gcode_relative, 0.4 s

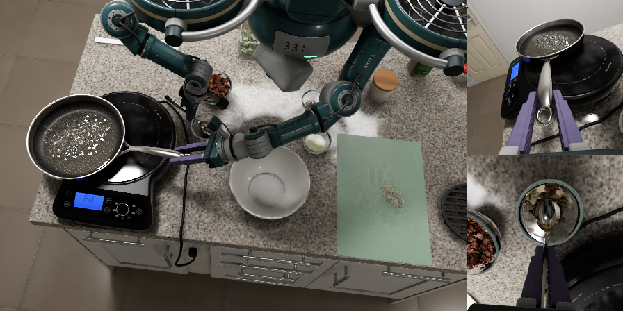R 150 -265 57, -5 -15 -99, 91 -41 1, 6. L 332 -267 157, 1 -86 -51, -97 11 -20, 26. Camera 790 -113 1159, -43 -1 -90, -11 99 4

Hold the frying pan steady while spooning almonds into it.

T1 G91 G1 X-1.6 Y-3.5 Z-6.0 A10.3 B-6.0 C0.1 S0.1
T2 G91 G1 X0.0 Y0.0 Z0.0 A0.0 B0.0 C0.0 S0.0
